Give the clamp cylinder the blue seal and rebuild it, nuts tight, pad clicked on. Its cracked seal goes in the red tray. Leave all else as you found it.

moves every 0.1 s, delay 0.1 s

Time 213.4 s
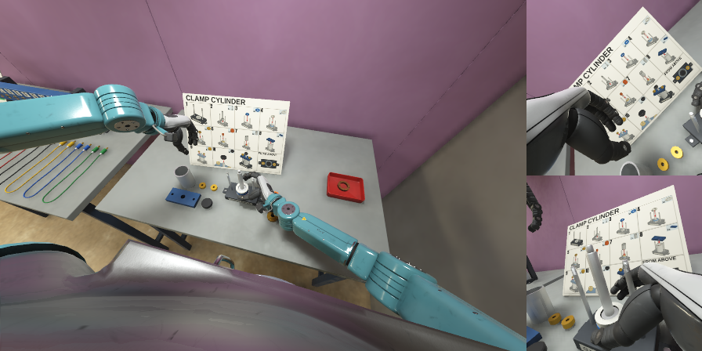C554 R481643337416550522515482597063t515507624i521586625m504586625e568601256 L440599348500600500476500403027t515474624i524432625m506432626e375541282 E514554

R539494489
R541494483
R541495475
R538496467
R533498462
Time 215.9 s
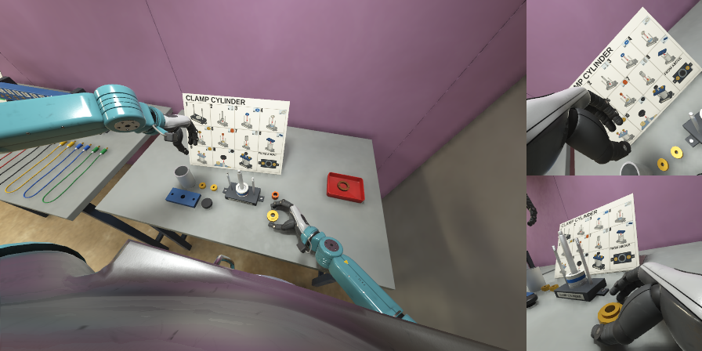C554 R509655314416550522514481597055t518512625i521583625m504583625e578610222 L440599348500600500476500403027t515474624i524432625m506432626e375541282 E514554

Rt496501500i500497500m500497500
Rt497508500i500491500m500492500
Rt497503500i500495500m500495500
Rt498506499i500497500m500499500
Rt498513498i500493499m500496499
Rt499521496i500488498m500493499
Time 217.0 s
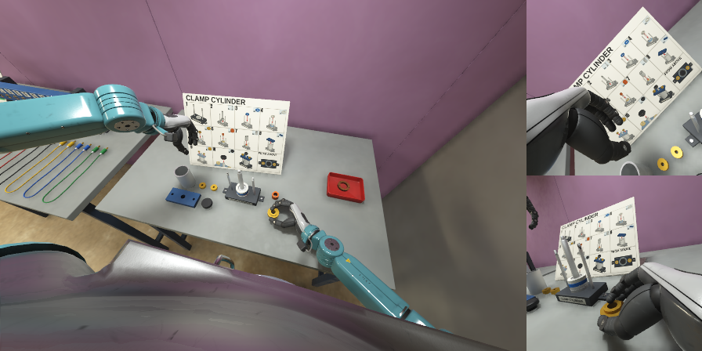C554 R508650315416550522514481597028t517527623i521563623m503578626e585607226 L440599348500600500476500403027t515474624i524432625m506432626e375541282 E514554

R501446499t500513497i500499500m501488497
R500445500t499511498i500501500m501489498
R496444502t499507499i500503501m501491498
R491446506t499504499i500505501e514471533
R480455515t499502499i500505501m501492498
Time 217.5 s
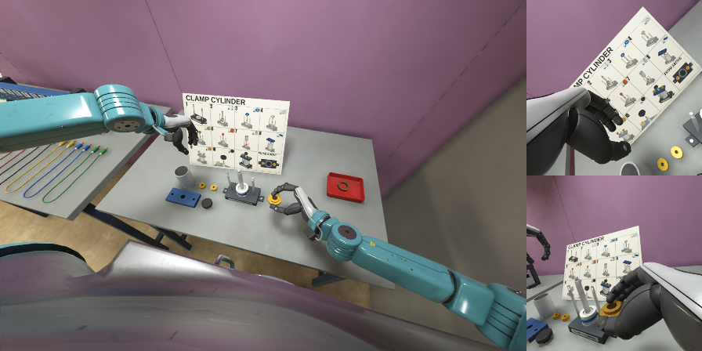C554 R508622315417550523515480597029t517526624i521564624m503577626e605591243 L440599348500600500476500403027t515474624i524432625m506432626e375541282 E514554

R469467524t499502499
R460482531t499502499
R457493534t499506499i500499500e460499539
R456498535500500500500t500511498i500496499m501493498
R459501532t501516497i500493498m501492498
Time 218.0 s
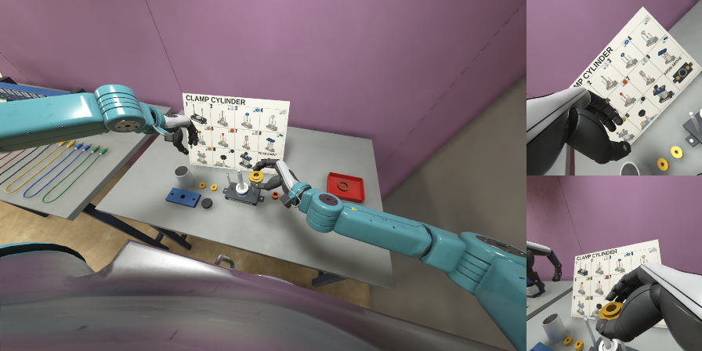C554 R492607327416550522514481597034t516522624i521569625m503574626e595585264 L440599348500600500476500403027t515474624i524432625m506432626e375541282 E514554

R472509522
R487516511t500512498i500498500
R497513504t500509498i500502501m501491498
R500505501t499507499i500504501m501492498
R500501500t499505499i500504501
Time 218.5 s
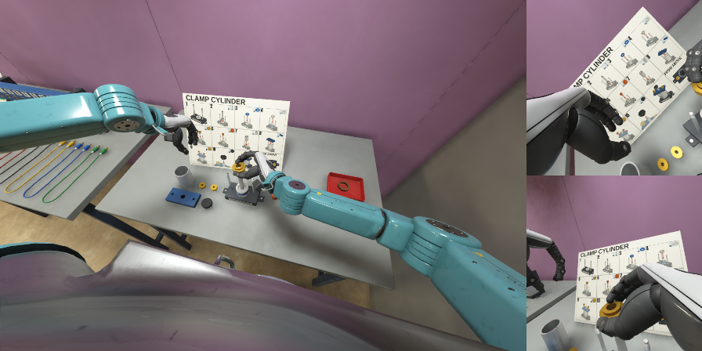C554 R479612337416550522514481597030t516525624i521564624m504576626e580587270 L440599348500600500476500403027t515474624i524432625m506432626e375541282 E514554

Rt499503499i500504501m500493498
Rt500503499
R500502500t500502500i500502500m500495499
R500506499t500505499e499501500
R500510498t500509499i500498500m501495499
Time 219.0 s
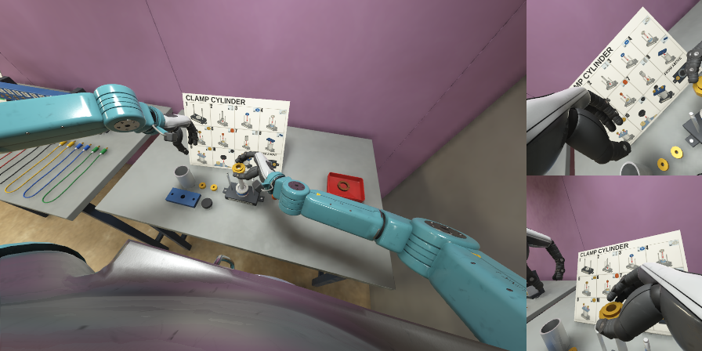C554 R479612337416550522514481597035t516522624i521569625m504575626e580588269 L440599348500600500476500403027t515474624i524432625m506432626e375541282 E514554

R500511499t501511498i500496499m501494499
R500515500t501512498
R500521500t500509498m500493498
R500528500t500506499i500501500m500493498
R499535500t500504499i500503501m500494498
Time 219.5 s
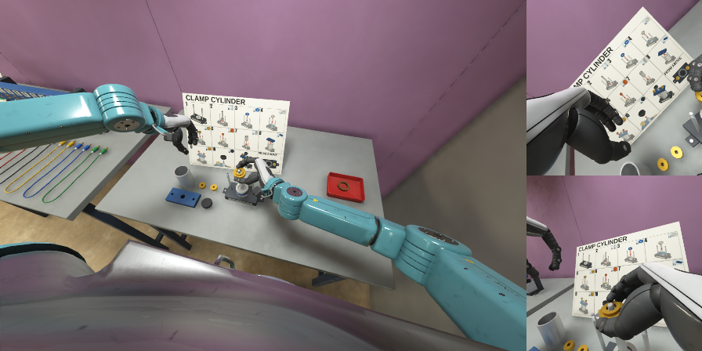C554 R479620337416550522514481597031t517524624i521566624m504576626e578591266 L440599348500600500476500403027t515474624i524432625m506432626e375541282 E514554

R500537500t499503499e482518483
R500533499
R500526499t500506499
R500518499t501509498i499498499
R500510500t501511498i499496499m501493498
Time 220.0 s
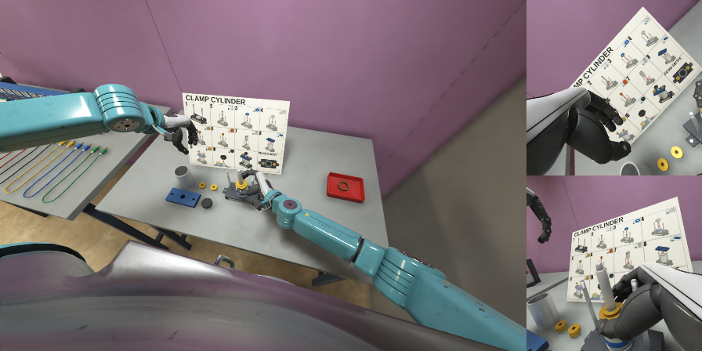C554 R479637337416550522514481597034t516522624i521569625m504575626e569600258 L440599348500600500476500403027t515474624i524432625m506432626e375541282 E514554

R500504500
Rt500513497i500496499m501492498
hold
Ri500497499
Rt500511498i500498500 L502501499500501500500
L512503496500504500500
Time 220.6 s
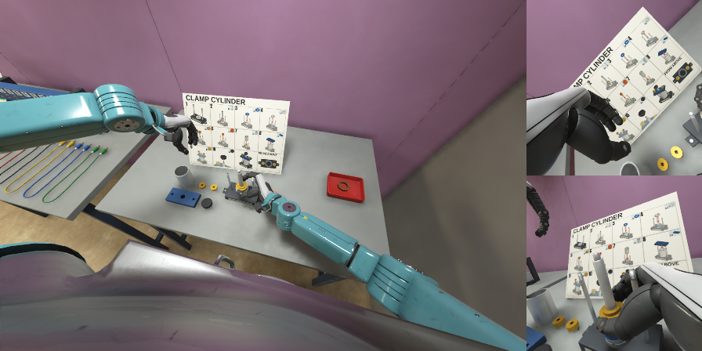C554 R479639337416550522514481597031t517524624i521566624m504575626e567602256 L440599348500600500476500403027t515474624i524432625m506432626e375541282 E514554

L525507493500508500500
Rt500510498i500499500m500492498 L538510490500511500500
Rt500508499i499500500 L547512487500511500500
Rt499507499i500501500m500493499 L550513486500511500500
Rt499506499i500501500 L551514486500511500500
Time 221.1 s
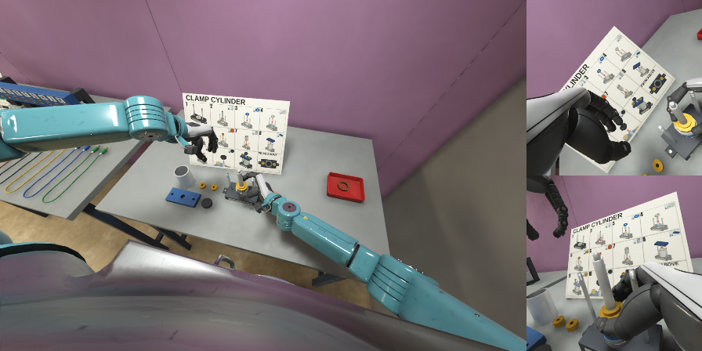C554 R479639337416550522514480597032t517523624i521567625m504575626e567602256 L458604343500600500461500408027t515474624i524432625m506432626e380544290 E514554

Rt499505499i500502500m500494499 L549517486500511500500e528513528
Rt499504499 L544519487500511500500
L528522492500511500500
Rt499505499 L512525496500511499500
Rt500509498i500497499m500493498 L502524499500511499500
